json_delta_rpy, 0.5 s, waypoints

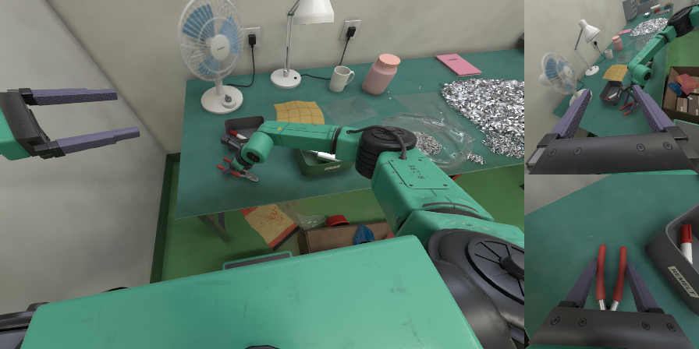R 504 51 765, 36 44 -82, 78 -63 0, 54. L 406 198 1121, 51 -78 -37, -86 -45 -25, 80. Camera 119 -10 1334, 49 -8 -87, -17 -99 0

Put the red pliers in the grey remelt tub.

{"right": {"position": {"x": 23.0, "y": -8.9, "z": 75.1}, "rotation": {"roll": 4.6, "pitch": -4.0, "yaw": 2.1}, "grip": 0.55}, "left": {"position": {"x": -0.2, "y": 0.0, "z": 0.1}}}
